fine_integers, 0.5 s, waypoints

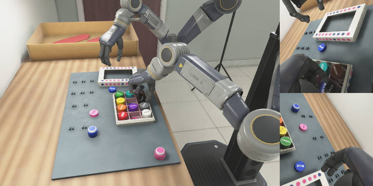R 555 -154 115, 0 0 -100, 82 58 0, 39, tips 15 20 124, 24 74 125, 6 74 125, -10 41 66, -21 39 60. L 465 24 51, 0 0 -100, -71 70 0, 17, tips 15 -24 124, 16 -69 126, 6 -43 71, -10 -41 63, -21 -39 57. Base. Camera 591 648 513, -15 -80 -57, -99 17 3
55503,-15423,11506,-14430,-27861,-33,3914,1452,1989,12434,2383,7396,12544,601,7409,12523,-971,4069,6622,-2113,3885,5960,46470,2411,5140,12078,-28999,27,1736,1522,-2365,12449,1589,-6870,12594,640,-4333,7119,-1010,-4052,6342,-2137,-3941,5687,0,0,0

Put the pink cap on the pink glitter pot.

55528,-15471,11506,-14373,-27927,-24,3883,1470,2024,12434,2362,7332,12542,598,7334,12520,-973,4073,6621,-2088,3880,5965,46475,2420,5152,12201,-28958,16,2370,1541,-2032,12454,1566,-7419,12598,639,-4339,7384,-1011,-4055,6499,-2147,-3948,5859,-9,9,0
